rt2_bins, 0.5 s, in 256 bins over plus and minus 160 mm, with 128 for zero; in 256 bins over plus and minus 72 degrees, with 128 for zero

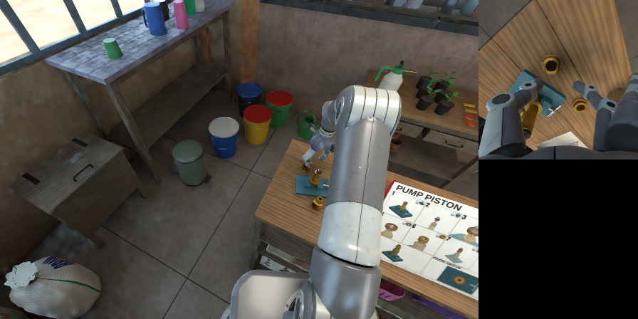R 704 -145 925, 1 0 -100, 52 -86 1, 57, tips 0 -41 176, 30 125 157, 0 39 178, -30 125 157. Base. Head 4 50. Camera 17 162 1723, 64 4 -77, 7 -100 0

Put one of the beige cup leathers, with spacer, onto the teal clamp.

0 135 146 110 128 129 133 158 128 128 128 128 128 128 128 128 128 128 128 128 128 128 128 128 128
